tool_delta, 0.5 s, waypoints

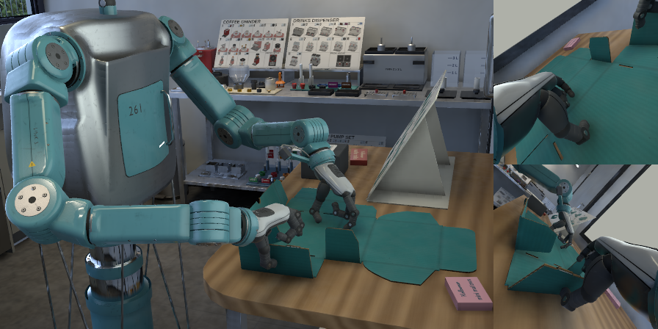R 55 488 980, 38 86 33, 66 -50 56, 43, tips 15 6 116, 15 84 116, 6 43 74. L 166 530 1168, -17 97 -20, -75 0 66, 38, tips 15 -11 114, 15 -85 116, 6 -43 74. Base. Camera 539, -1 31 95, 100 5 0

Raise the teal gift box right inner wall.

R508529487500500500497t499504499i500500500m500500501 L496502515499500500485t497494501i500502501m500500500 B500500500
